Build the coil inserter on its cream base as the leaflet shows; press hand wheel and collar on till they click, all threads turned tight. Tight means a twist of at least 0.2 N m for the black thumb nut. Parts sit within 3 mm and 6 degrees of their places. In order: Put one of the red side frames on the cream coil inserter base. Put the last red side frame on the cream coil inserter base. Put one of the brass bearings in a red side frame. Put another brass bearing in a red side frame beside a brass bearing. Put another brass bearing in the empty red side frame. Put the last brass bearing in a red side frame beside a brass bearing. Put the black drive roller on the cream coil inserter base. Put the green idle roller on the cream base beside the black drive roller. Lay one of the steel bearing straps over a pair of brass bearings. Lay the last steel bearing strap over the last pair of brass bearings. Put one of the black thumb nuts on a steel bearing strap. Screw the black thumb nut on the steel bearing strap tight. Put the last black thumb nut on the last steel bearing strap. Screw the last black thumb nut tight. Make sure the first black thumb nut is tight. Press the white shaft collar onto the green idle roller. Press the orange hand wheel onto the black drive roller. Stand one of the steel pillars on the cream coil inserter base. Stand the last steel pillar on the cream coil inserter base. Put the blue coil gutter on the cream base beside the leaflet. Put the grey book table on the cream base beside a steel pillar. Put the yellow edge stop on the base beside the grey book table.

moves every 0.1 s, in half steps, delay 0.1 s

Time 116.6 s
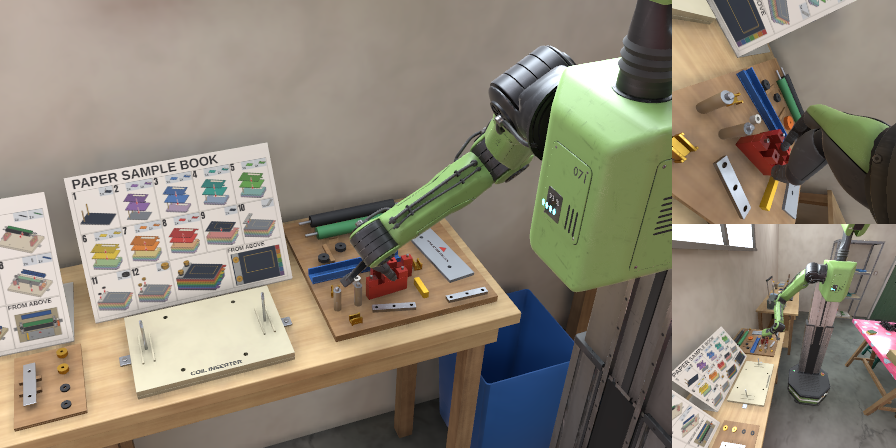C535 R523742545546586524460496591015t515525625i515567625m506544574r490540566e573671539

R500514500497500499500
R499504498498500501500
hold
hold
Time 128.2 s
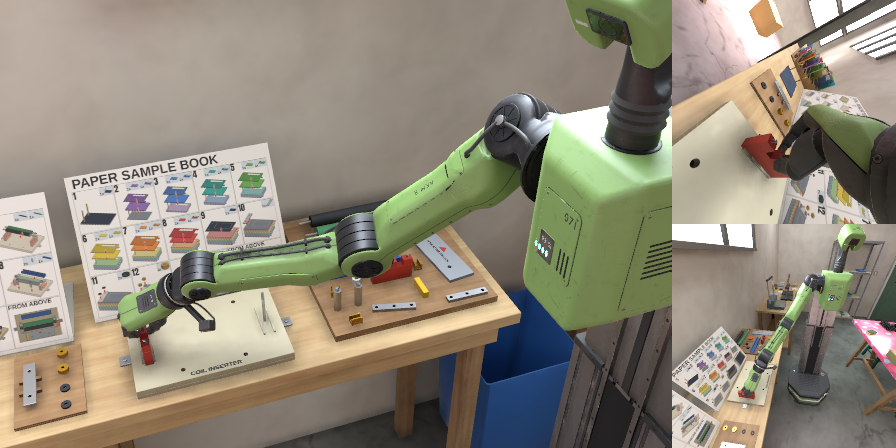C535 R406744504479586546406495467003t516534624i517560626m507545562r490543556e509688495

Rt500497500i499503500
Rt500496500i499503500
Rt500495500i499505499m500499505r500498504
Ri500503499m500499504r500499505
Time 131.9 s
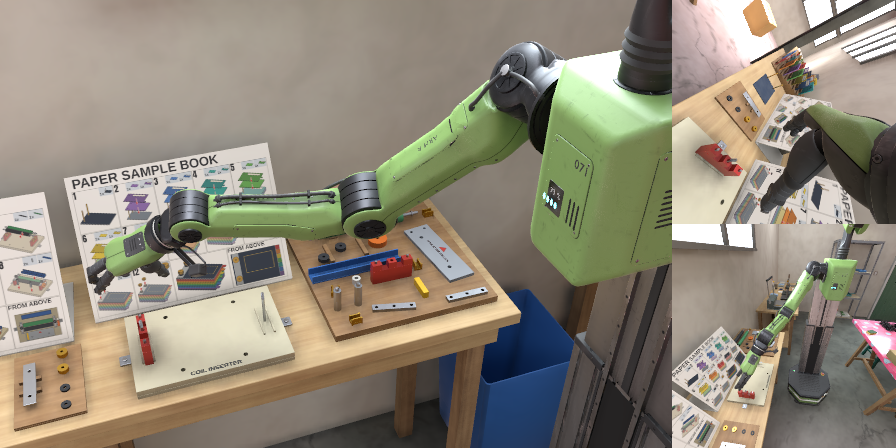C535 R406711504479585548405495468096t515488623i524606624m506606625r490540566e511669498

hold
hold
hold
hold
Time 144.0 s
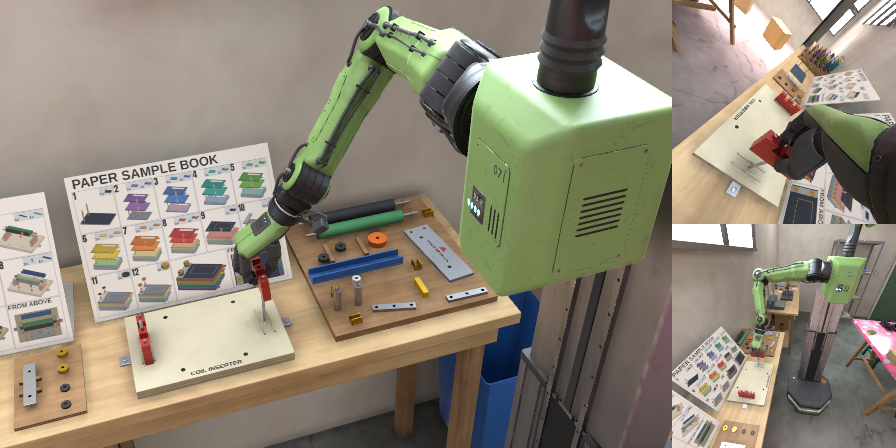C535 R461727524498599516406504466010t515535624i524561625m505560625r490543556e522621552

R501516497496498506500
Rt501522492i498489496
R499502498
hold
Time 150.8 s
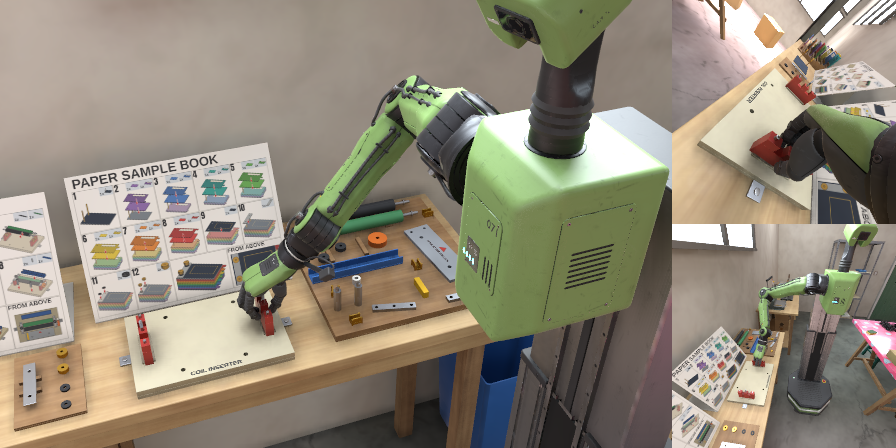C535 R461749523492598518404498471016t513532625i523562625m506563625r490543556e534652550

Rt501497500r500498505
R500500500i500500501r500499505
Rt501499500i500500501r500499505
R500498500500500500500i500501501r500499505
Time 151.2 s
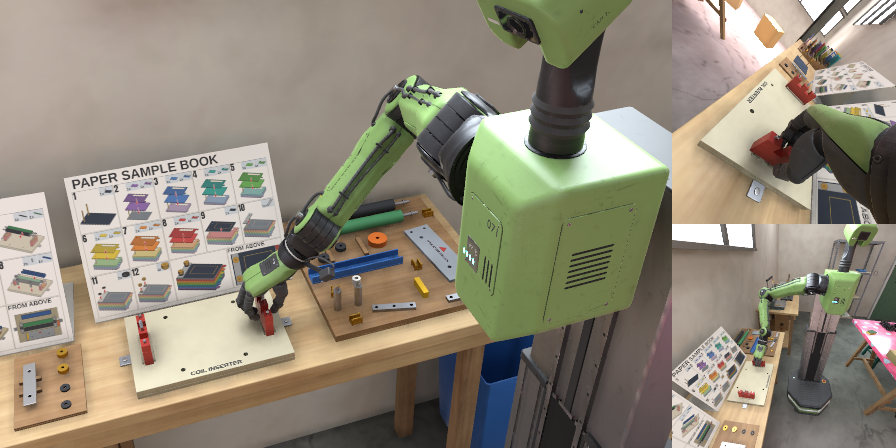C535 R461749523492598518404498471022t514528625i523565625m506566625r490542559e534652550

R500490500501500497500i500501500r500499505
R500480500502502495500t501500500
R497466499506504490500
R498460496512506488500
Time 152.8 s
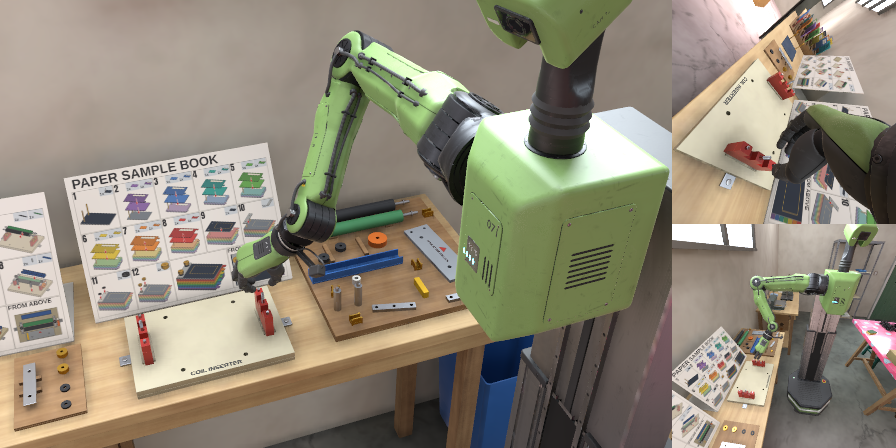C535 R461731523499590544401506486023t515527625i523566625m506566625r490541566e510630549

Rt500484502i498519503m499485486
Rt500471500i497531500m499477467
Rt500467497i493530496m500483457
Rt500476497i494520496m501493470
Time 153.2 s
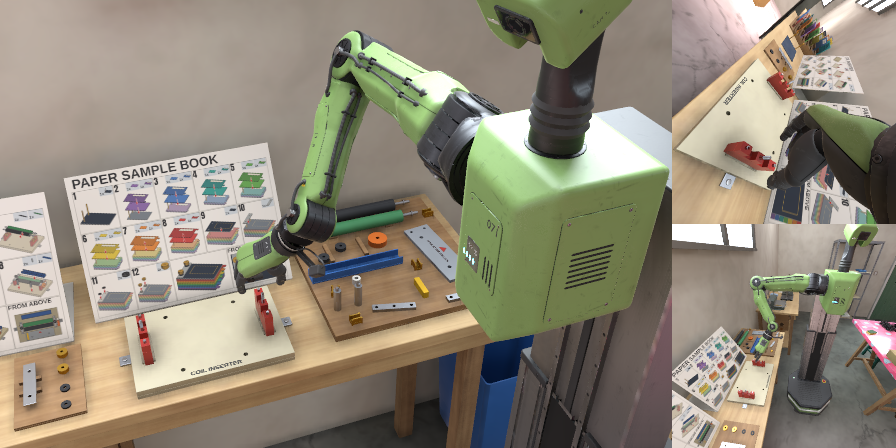C535 R461731523499590544401506486040t515512626i522586628m505549608r490541566e510630549

Ri495509497m501499486
Ri498503499m501500495
Rm500501496
hold
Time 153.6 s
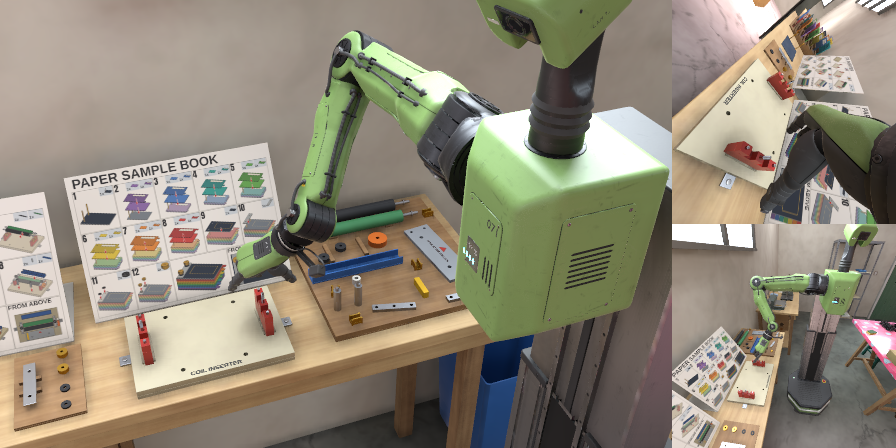C535 R461731523499590544401506486071t515488623i515606623m506542576r490541566e510630549

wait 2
R500492500e503494501
R500476500e503480501
R500458500e497460499
R500448500e492448497
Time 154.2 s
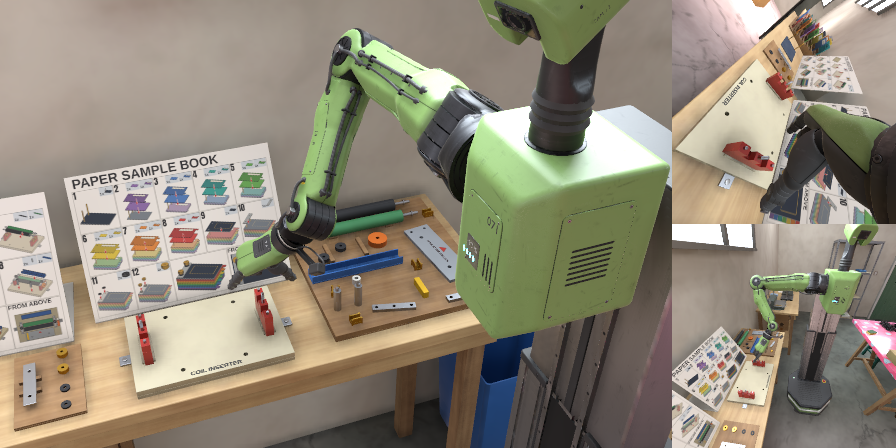C535 R461729523499590544401506486071t515488623i515606624m506543575r490541566e510628549

R502446499e492448497
R501450502e500452500
R501460502e511466504
R501478502e511482504
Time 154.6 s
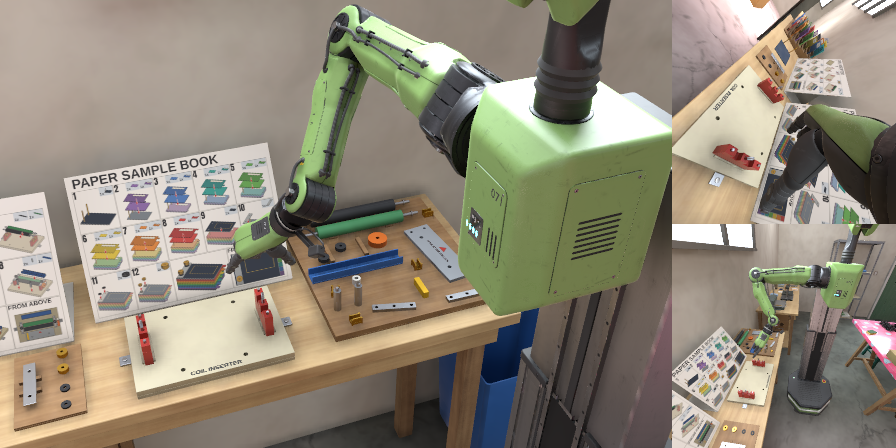C535 R461719523499590544401506486071t515488623i515606624m506543575r490541566e509617549

Re505496502
hold
hold
hold
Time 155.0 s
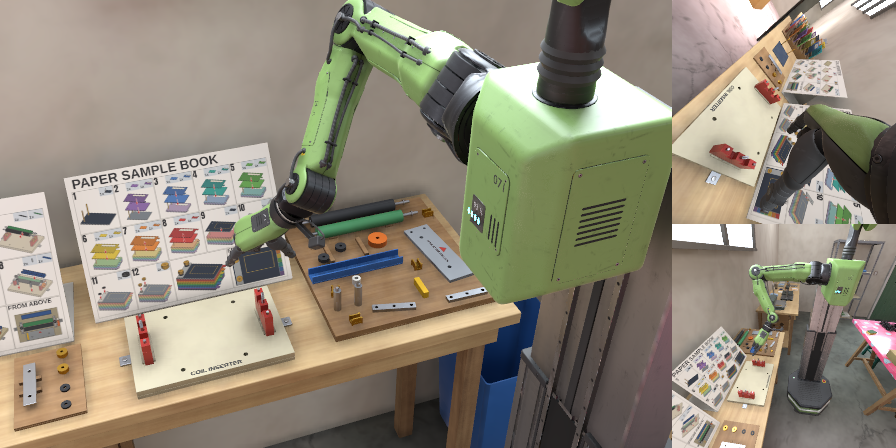C535 R462716523499590544401506486071t515488623i515606624m506543575r490541566e510615549

hold
hold
hold
R508512498497496499500t500512501i500486502
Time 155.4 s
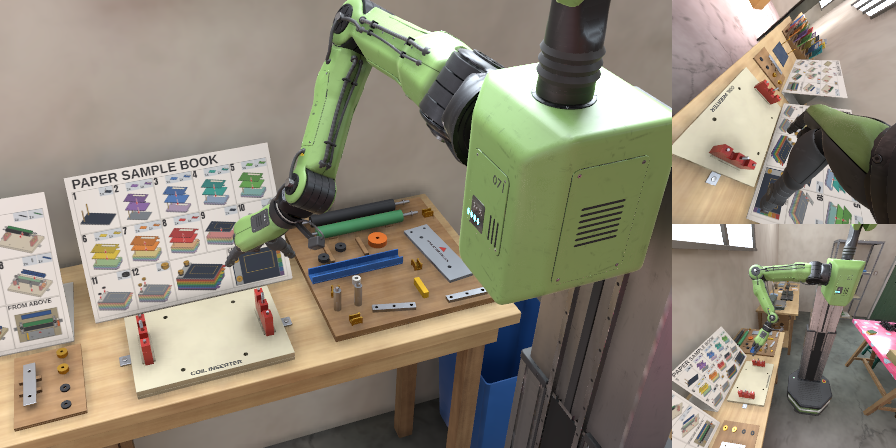C535 R462716523499590544401506486071t515488623i515606624m506543575r490541566e510615549

R516526497494494496500t500516501i500483502
R524540486489488496500t500514501i500485501
R525548473488484497500t500512500i500489500
R519552457487482500500t500513500i500489500
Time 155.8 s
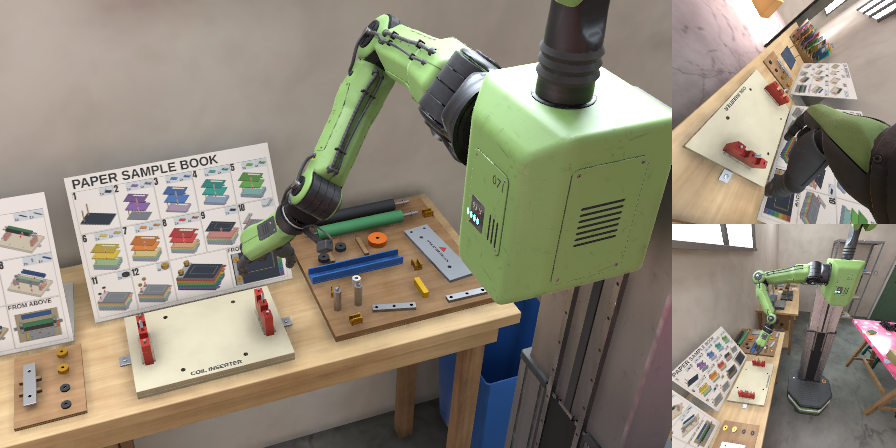C535 R465722521498592539402507479047t515504625i515588626m506543575r490541566e522624551

R513548449487482504500t500513500i500489500
R507538450489484505500t500511500i500488500
R503526456491488504500t500509500i500495500
R500514473495492503500t500507500i500494500
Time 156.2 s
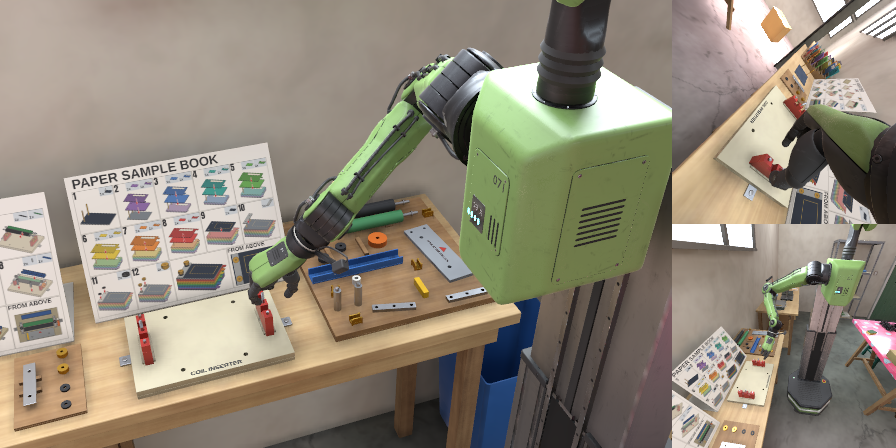C535 R468731511492595531405503468024t515519625i515574626m506543575r490541566e541645547

Rt500503500
Ri500497499
Rt501509498i501489498m500500498r500500499
R500500500t500501500i500499500m500501500r500499500 B499500500
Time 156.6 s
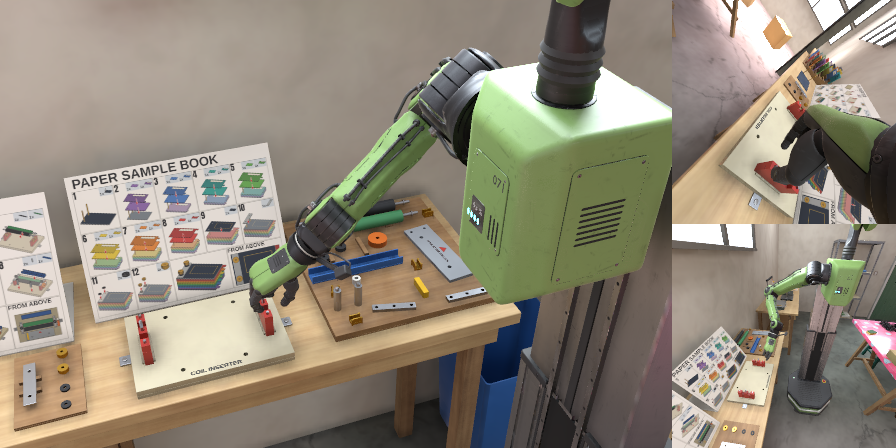C535 R467732509490595529406501465017t515524625i516569625m506543574r490541566e544649545

B492500500
Rm500500501r500500501 B478500500
B462500500
B450500500
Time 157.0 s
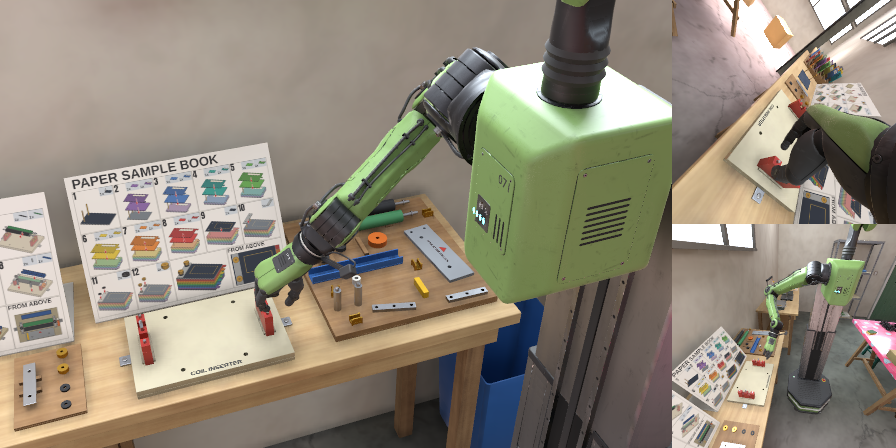C535 R472733510491595529406502465016t515525625i516569625m506544574r490540566e547649546

B442500500
B440500500
B443500501
B450500501
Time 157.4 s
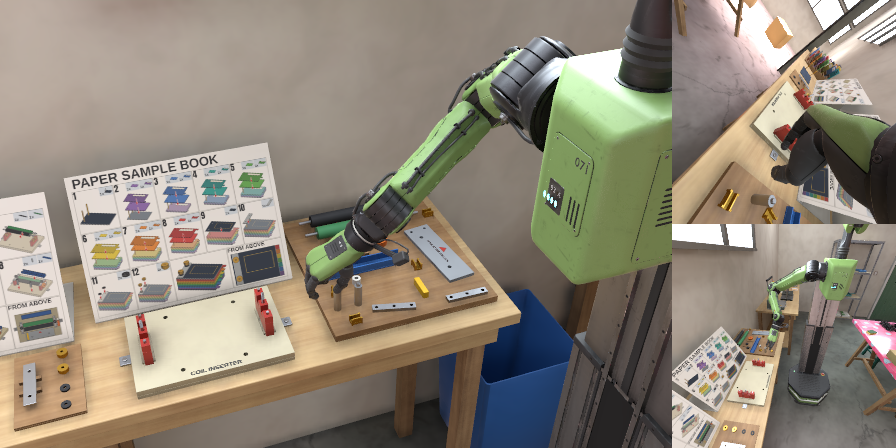C535 R495732519490595529406501465016t515525625i516569625m506543574r490540566e569649554

B462500501
B477500500
hold
hold
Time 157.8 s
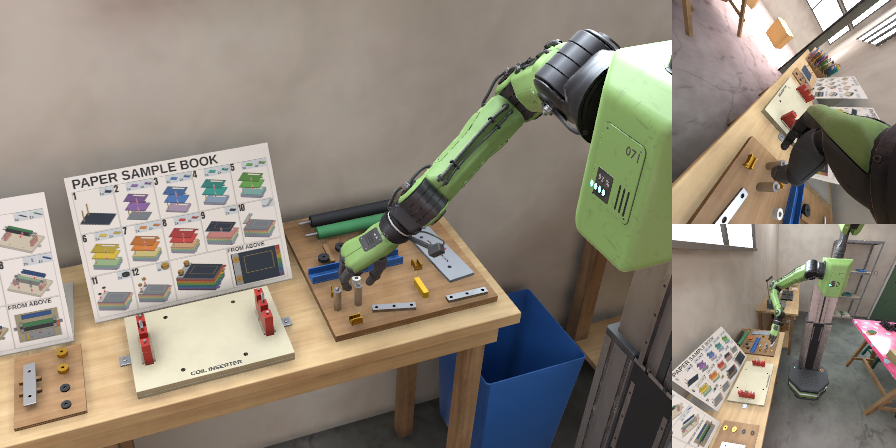C535 R509732524490595529406501465016t515525625i516569625m506543574r490540566e584649559

hold
hold
hold
hold
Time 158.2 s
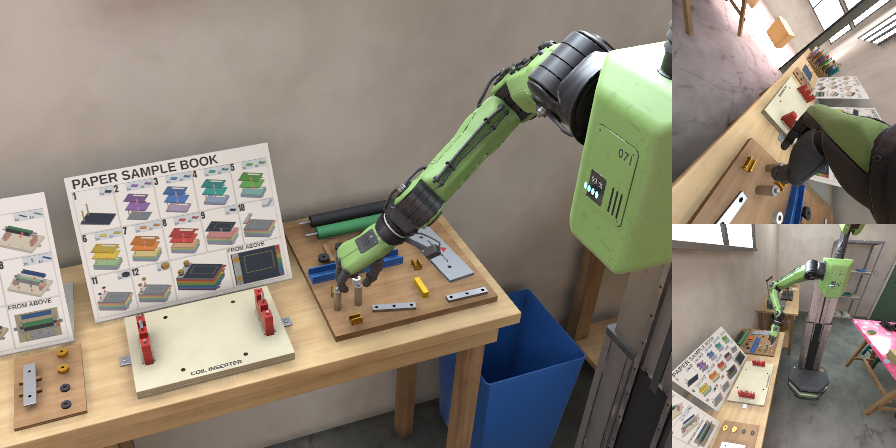C535 R507733523491595529406501465016t515525625i516569625m506543574r490540566e584649559

hold
hold
R496524502501500502500
R496548506
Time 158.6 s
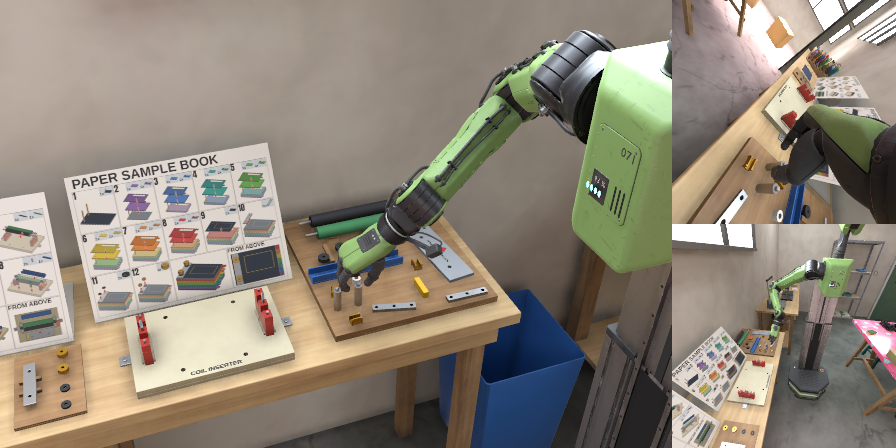C535 R507733523490595529406501465016t515525625i516569625m506543574r490540566e584649559

R499566503
R499570498
R499566494
R497554495500500500500
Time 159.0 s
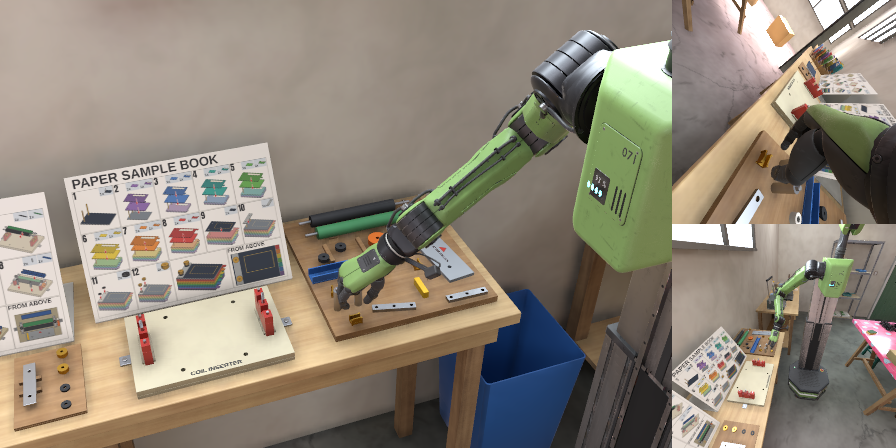C535 R507746524489595530406500465016t515525625i516569625m506543574r490540566e591662550

R499540498
R500526500
R500512500
hold
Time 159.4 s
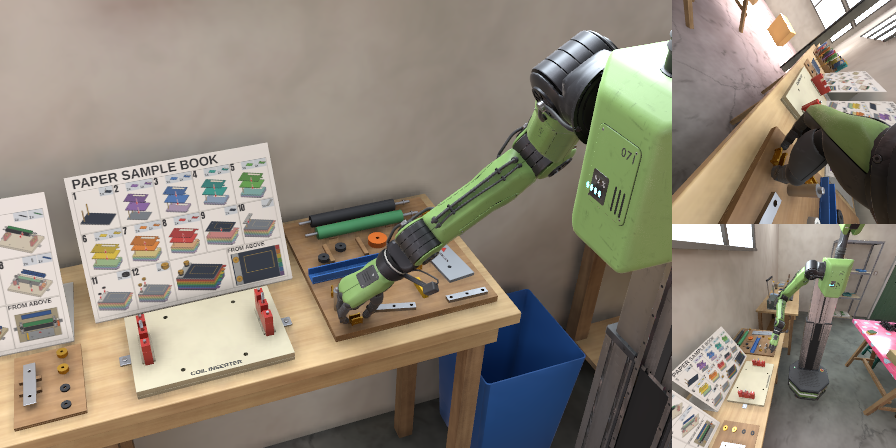C535 R507754523489595530406500465016t515525625i516569625m506543574r490540566e593669543

hold
Rt500506500i499496500
Rt500507500i499495500
Rt500506500i500495500
Rt500504500i500494500
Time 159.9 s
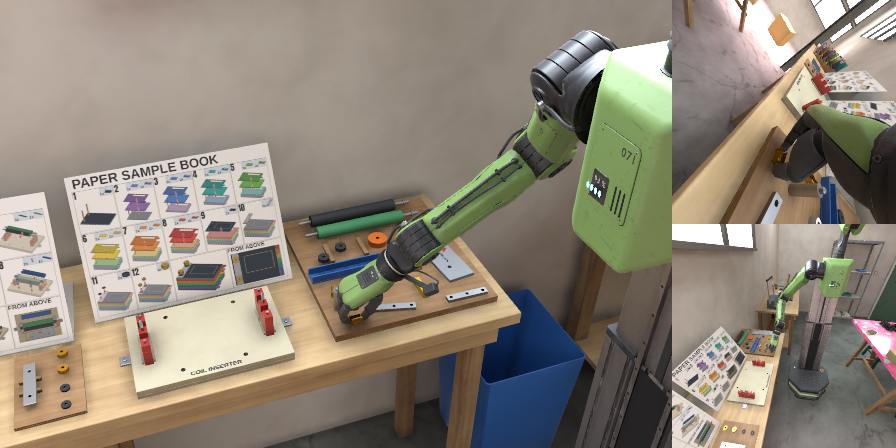C535 R507754523489595530406500465009t515530625i515565626m506543574r490540566e593670543

Rt501506498i501494498m500500499r500500499
Rt501511497i502489497m500500497r500500497
Rt501515495i502487495
R500496500m500500497r500500497
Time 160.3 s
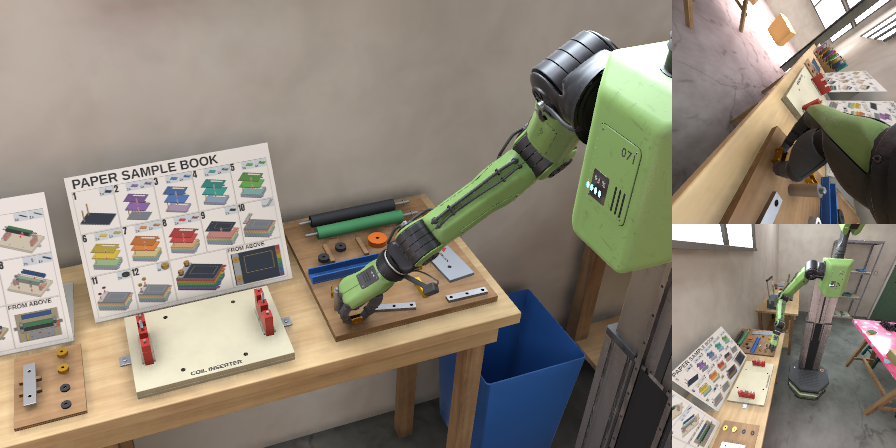C535 R507754523489595530406500465006t515532624i516562625m506544572r490540564e593670543

R501488502i502487496m500500497r500500497
R497470508m500500497r500500497
R496452515502502499500m500500497r500500497
R493426519
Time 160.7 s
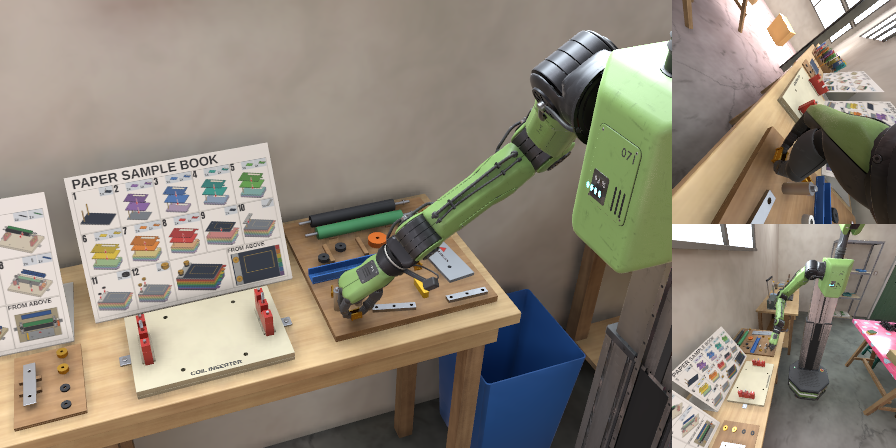C535 R507750524489595530406500466005t515533624i516562625m506544569r490540561e592667545

R494408520501502497500t502513496m500500497r500501497
R498410519500502496500
R501428520498502492500m500500497r500501498
R496462542497504490500
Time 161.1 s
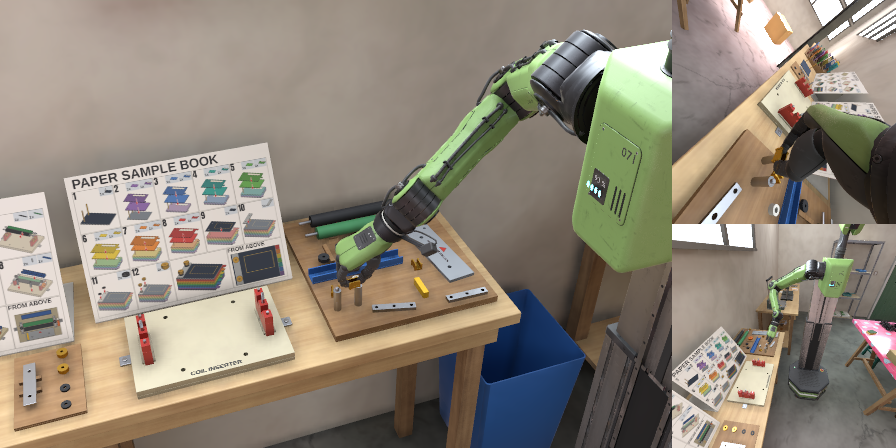C535 R506733529492595530406502467005t515533624i516562625m506544566r490541557e583648560

R486492569496506491500m500501498r500501499
R483506575496508491500
R484504563497506493500
R490502536
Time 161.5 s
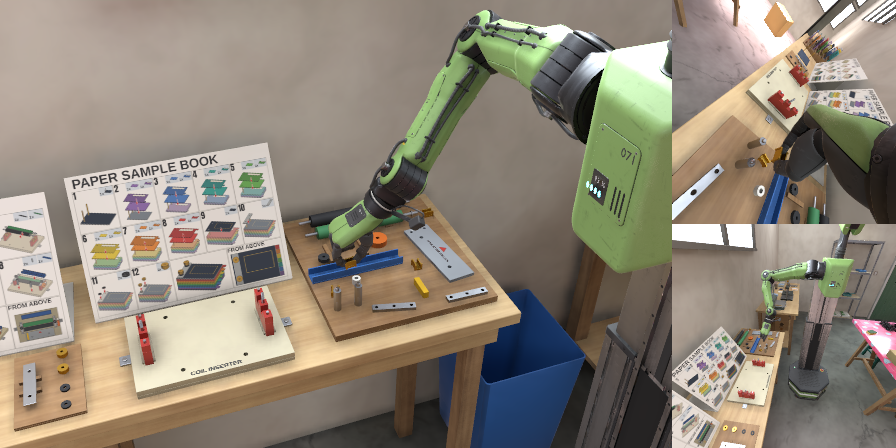C535 R504731541499596528405507471004t515533624i516561625m506545563r490542556e567628566

R497500512
hold
hold
hold
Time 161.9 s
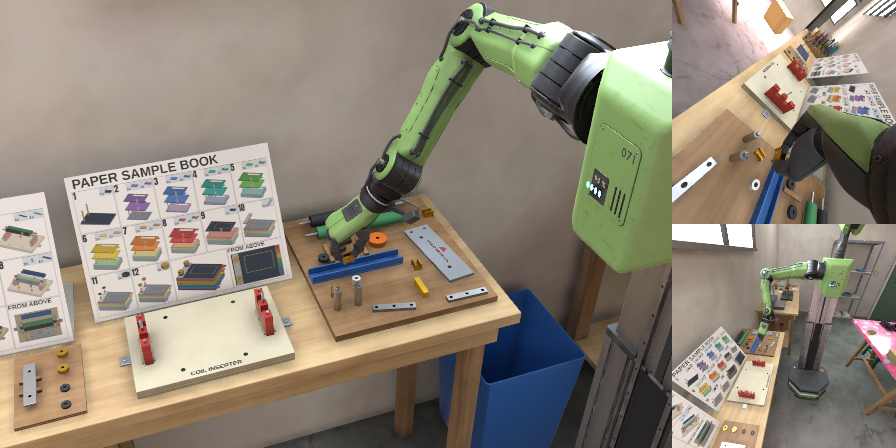C535 R503731544500596527405508471004t515534624i516561625m506545563r490542556e564625566

hold
B505500500
B514500500
B524500500
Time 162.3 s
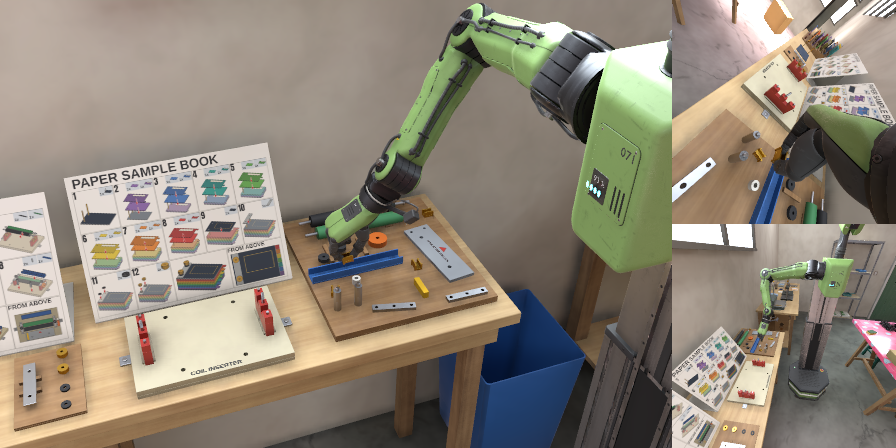C535 R502731544500596527405508471004t515534624i516561625m506545563r490542556e563625566

B534500500
B543500500
B551500500
B558500501
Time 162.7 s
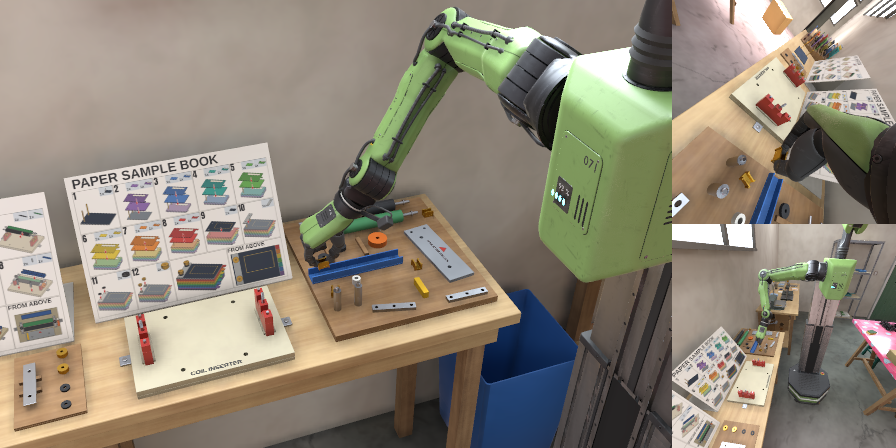C535 R488731539500596527405508471004t515534624i516561625m506545563r490542556e551625561

B564500501
B568500501
B570500501
B572500501
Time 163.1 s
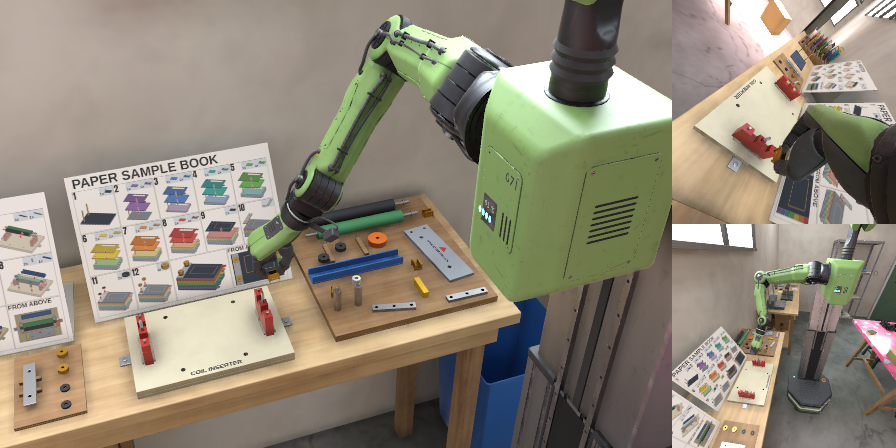C535 R463731529500596527405508471004t515534624i516561625m506545563r490542556e527625553

R500498500 B572500500
B571500500
B568500501
B563500501
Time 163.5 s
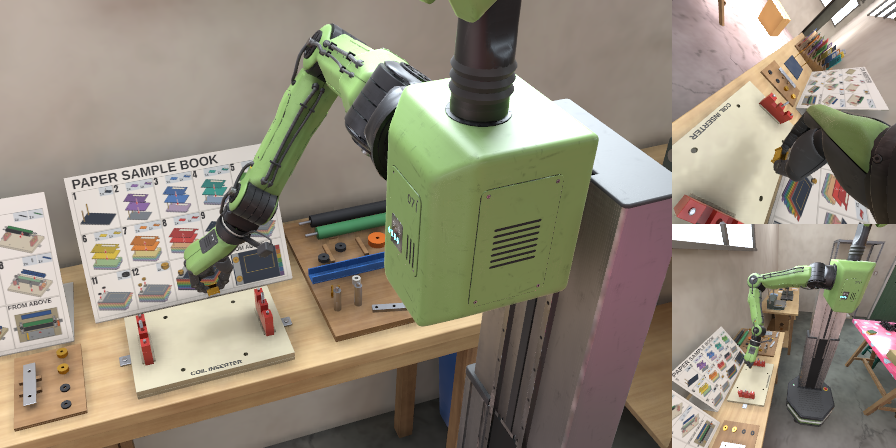C535 R435731519500596528405508471004t515534624i516561625m506545563r490542556e498625543

B557500501
B550500500
B542500500
B533500500
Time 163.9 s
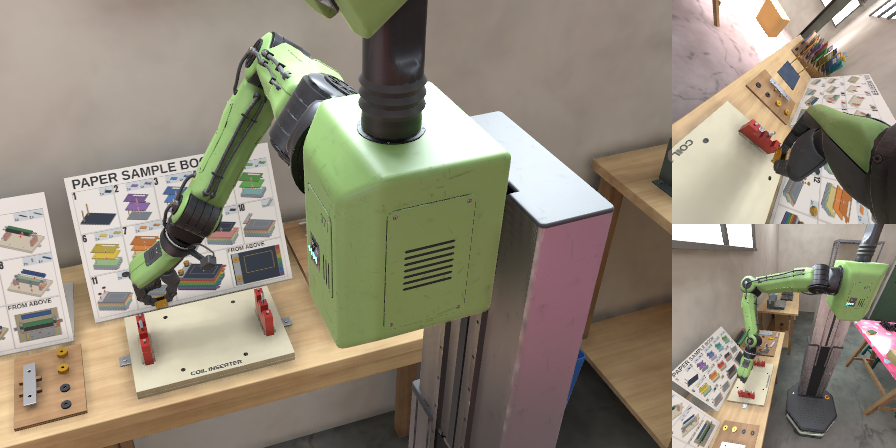C535 R413731511500596528405509471004t515534624i516561625m506545563r490542556e475625534

B523500500
B513500500
hold
hold
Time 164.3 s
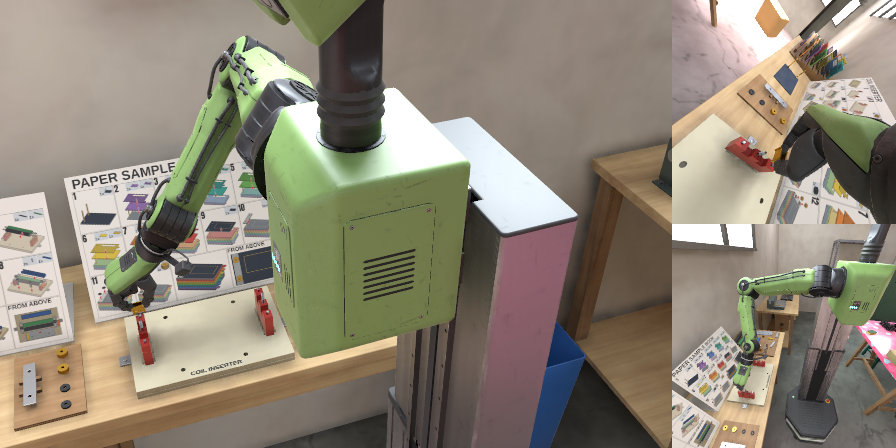C535 R404731508500596528405509471004t515534624i516561625m506545563r490542556e465625531

hold
hold
hold
R496506500491500500500
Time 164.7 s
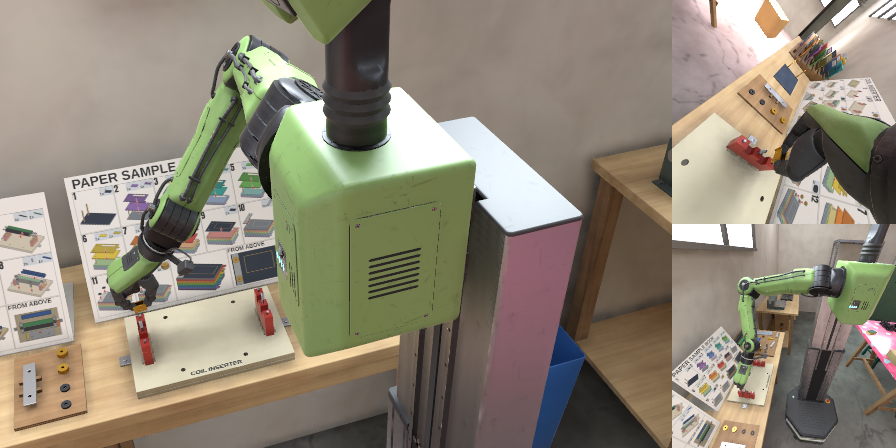C535 R405731508500596527405508471004t515534624i516561625m506545563r490542556e465625531

R495512504483502502500
R496518506478502504500
R498524505479500508500
R500526504485500510500
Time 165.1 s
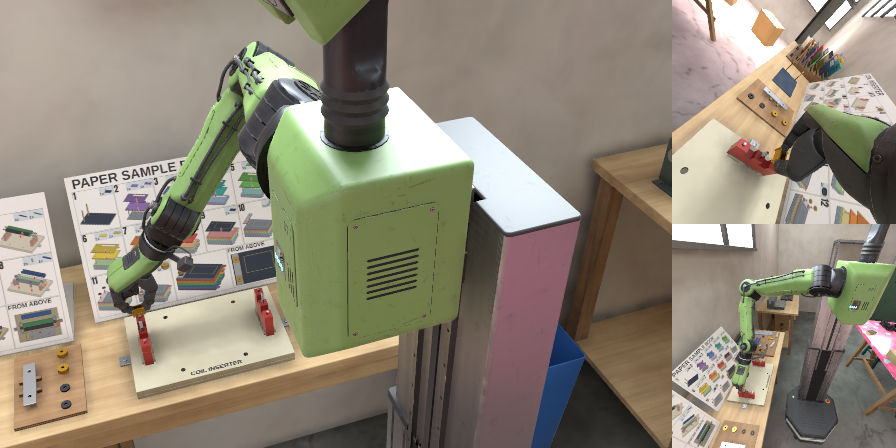C535 R404734509498599516404503471004t515534624i516561625m506545563r490542556e468627531

R503528501492500511500
R504522498497500508500
R501516497498500505500
R499508498
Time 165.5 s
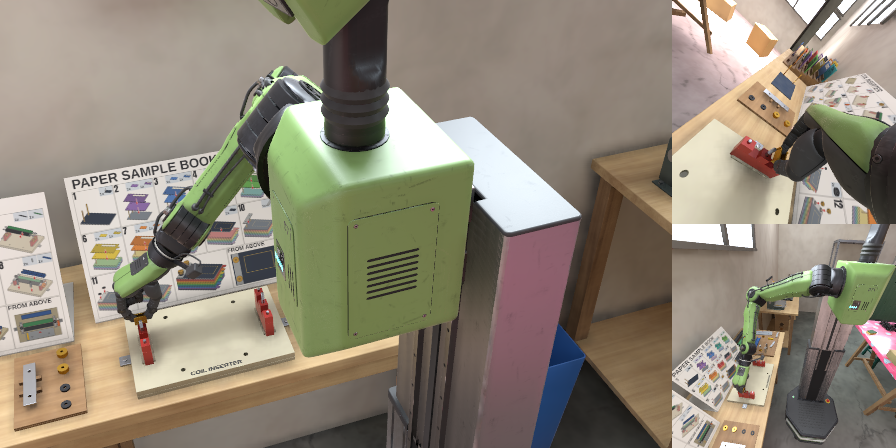C535 R405739509492599510404496471004t515534624i516561625m506545563r490542556e477637529

hold
R500500500
hold
R500500500
R501504502501500502500
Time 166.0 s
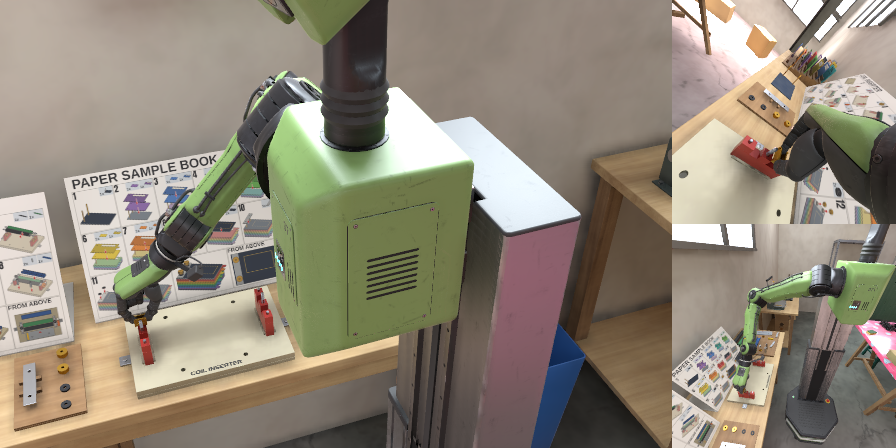C535 R404739509491599510405495471004t515534624i516561625m506545563r490542556e479639528

R501506502
R501506502
R502504499
R502502499
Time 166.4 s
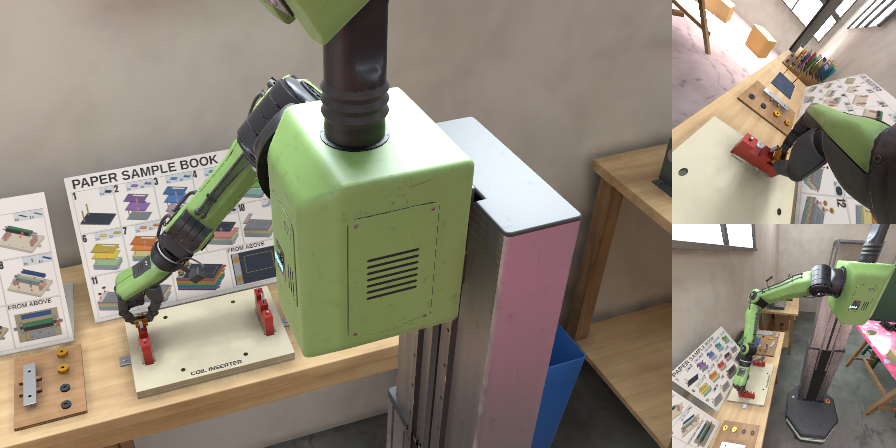C535 R405740509490599510405494471004t515534624i516561625m506545563r490542556e480641528

R503500501
R501500502
R498500501
R497500499499500503500
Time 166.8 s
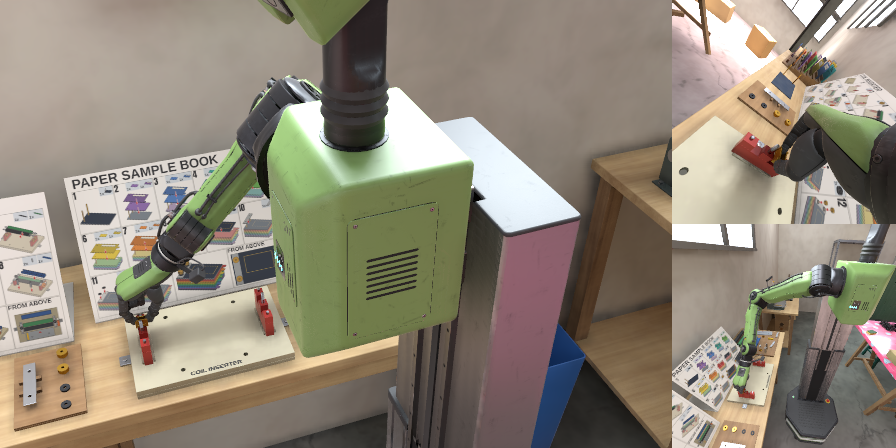C535 R405741509491599510405494471004t515534624i516561625m506545563r490542556e480641528

R497500499
hold
R501500502500500500500
R504500503
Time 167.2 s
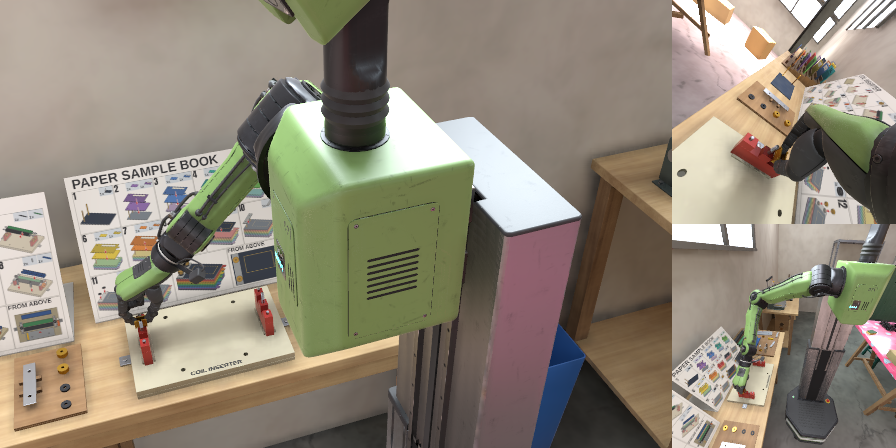C535 R404741509490599510405493471004t515534624i516561625m506545563r490542556e480642527

R504500503501500497500
hold
R498500501500500500500
R496500502
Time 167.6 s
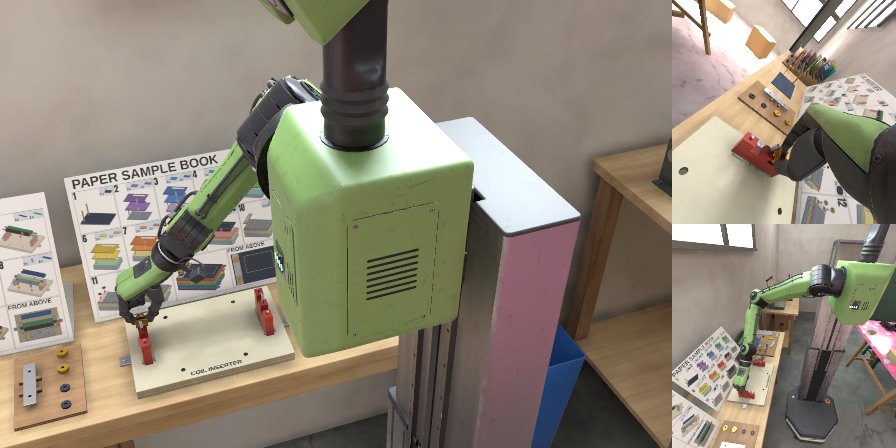C535 R405741509490599510405494471004t515534624i516561625m506545563r490542556e480641528

R496500500501500502500
R498500501503500501500
R501502502504500500500
R503502501508500498500
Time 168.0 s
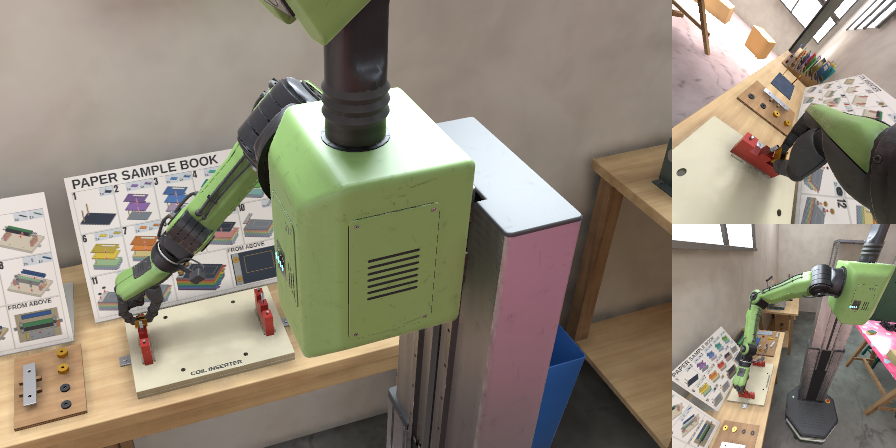C535 R404741509490599510405493470004t516534624i516560625m506545563r490542556e480642527

R502502499511502499500
R500502500511502499500
R499504498510500502500
R499504498510500502500
